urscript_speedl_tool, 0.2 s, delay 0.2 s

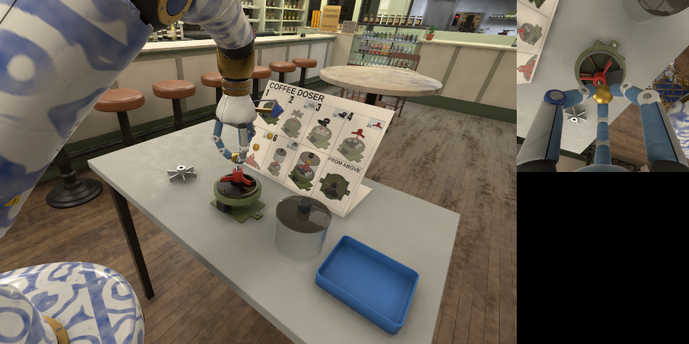R -39 296 547, 1 100 0, -62 1 -79, 24, tips 0 -20 146, 18 10 146, -17 10 146. Base. Camera 1280, 2 53 85, 100 -4 0

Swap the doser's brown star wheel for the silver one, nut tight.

speedl(in_tool([0.093, 0.116, 0.021, 0.02, 0.00, 0.67]), a=5)
rq_move(240)
set_thumb([0.000, 0.016, -0.009])
set_index([-0.019, -0.017, -0.013])
set_middle([0.017, -0.012, -0.012])
set_base([0.000, 0.000, 0.00])
